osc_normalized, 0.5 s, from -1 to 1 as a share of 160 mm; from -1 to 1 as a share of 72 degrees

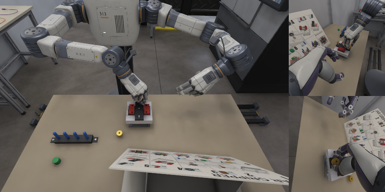R 537 142 95, 0 0 -100, 56 83 0, 16, tips 15 31 124, 25 62 125, 5 62 125, -10 41 58, -21 41 53. L 531 334 168, -41 -41 -82, -71 71 0, 47, tips 15 -16 124, 23 -78 125, 6 -78 125, -10 -40 66, -21 -39 60. Camera 980 151 607, -67 2 -74, 2 100 1

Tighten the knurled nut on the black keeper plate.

[0.004, -0.003, 0.000, -0.003, 0.002, -0.772, 0.97, 0.000, 0.000, 0.000, 0.000, 0.000, 0.000, 0.000, 0.000, 0.000, -0.004, 0.009, -0.008, -0.001, 0.005, -0.008, 0.000, -0.001, 0.000, 0.000, 0.000, 0.000, 0.01, 0.000, 0.000, 0.000, 0.000, 0.000, 0.000, 0.000, 0.000, 0.000, 0.000, 0.000, 0.000, 0.000, 0.000, 0.000]
